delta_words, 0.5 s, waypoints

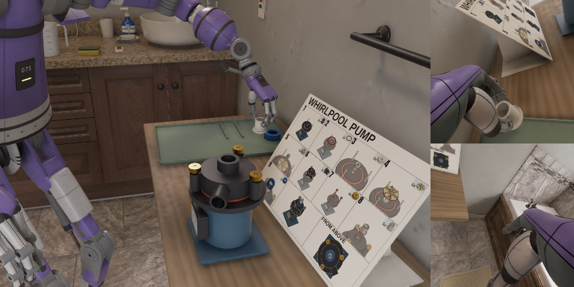R -287 374 400, 0 100 0, 89 0 -45, 96, tips 15 -12 123, 21 106 124, 4 106 125, -13 107 122. L 144 474 1099, 0 100 1, -68 -1 74, 25, tips 15 -28 124, 24 -69 125, 6 -68 125, -11 -43 56. Base. Camera 596, 0 45 89, 100 -1 0

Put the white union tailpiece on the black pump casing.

R right 0 L left 51 up 93 near 180 ccw 27 close 15t501485496i499508498m499507498r500500500 B500500500
